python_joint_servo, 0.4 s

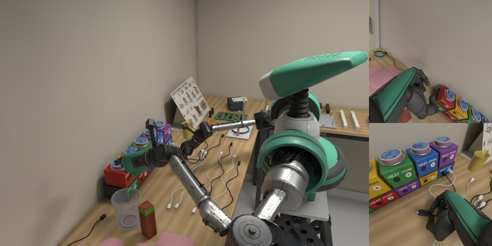R joints 37 49 -48 108 30 -70 112, 539 -185 85, 27 52 -81, 63 -73 -26, 0, tips 15 38 106, 19 53 108, 6 45 63, -11 43 56, -22 42 51. L joints 54 78 -41 121 58 -49 116, 546 241 357, 50 -73 -46, -76 -63 17, 15, tips 18 -26 107, 17 -68 107, 6 -43 74, -10 -40 67, -21 -39 60. Torso joints 345. Base. Camera 53 972 895, 33 -84 -43, -94 -35 -4
right.servo_j([0.648, 0.856, -0.841, 1.877, 0.526, -1.222, 1.953])
right.gripper.move(0.000)
right.move_thumb(0.015, 0.038, 0.106)
right.move_index(0.019, 0.053, 0.108)
right.move_middle(0.006, 0.045, 0.063)
right.move_ring(-0.011, 0.043, 0.056)
right.move_little(-0.022, 0.042, 0.051)
left.servo_j([0.948, 1.353, -0.721, 2.107, 1.015, -0.859, 2.018])
left.gripper.move(0.015)
left.move_thumb(0.018, -0.026, 0.107)
left.move_index(0.017, -0.068, 0.107)
left.move_middle(0.006, -0.043, 0.074)
left.move_ring(-0.010, -0.040, 0.067)
left.move_little(-0.021, -0.039, 0.060)
torso.move(0.345)
base.move(0.000, 0.000, 0.000)

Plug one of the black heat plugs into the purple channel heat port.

right.servo_j([0.749, 0.603, -0.871, 1.655, 0.418, -1.412, 2.187])
right.move_thumb(0.018, 0.045, 0.103)
right.move_index(0.020, 0.047, 0.104)
right.move_middle(0.006, 0.044, 0.063)
right.move_ring(-0.011, 0.043, 0.055)
right.move_little(-0.021, 0.041, 0.051)
left.servo_j([0.948, 1.354, -0.721, 2.107, 1.017, -0.858, 2.017])
left.move_little(-0.021, -0.040, 0.059)
